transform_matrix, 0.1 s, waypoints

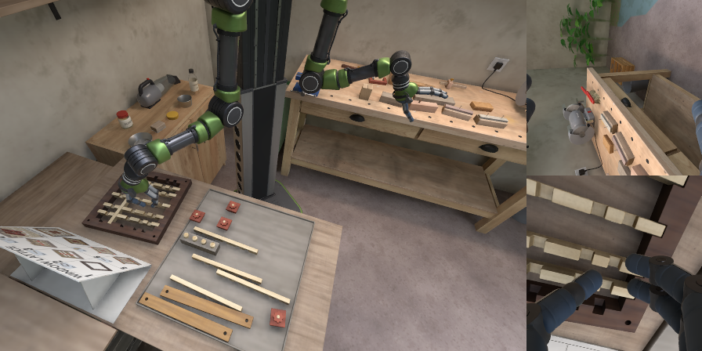R 165 -633 94, 1 9 -100, 33 94 9, 19, tips 0 -19 145, 12 18 147, -12 18 147. L 402 520 317, 66 62 -42, -31 -28 -91, 126, tips 0 75 145, 12 -74 147, -12 -74 147. Base. Camera 835 -545 882, -56 35 -75, 49 87 4
right matrix: -0.943 0.333 0.010 0.165 0.333 0.938 0.094 -0.633 0.022 0.092 -0.996 0.094; gripper: 0.019; thumb: 0.000 -0.019 0.145; index: 0.012 0.018 0.147; middle: -0.012 0.018 0.147
left matrix: 0.685 -0.305 0.662 0.402 -0.729 -0.283 0.624 0.520 -0.003 -0.909 -0.416 0.317; gripper: 0.126; thumb: 0.000 0.075 0.145; index: 0.012 -0.074 0.147; middle: -0.012 -0.074 0.147
base: 0.000 0.000 0.000

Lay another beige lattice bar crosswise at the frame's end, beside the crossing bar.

right matrix: -0.990 -0.140 -0.021 0.288 -0.142 0.984 0.107 -0.529 0.005 0.109 -0.994 0.094; middle: -0.012 0.018 0.146
left matrix: 0.684 -0.305 0.662 0.401 -0.729 -0.283 0.623 0.520 -0.003 -0.909 -0.416 0.317
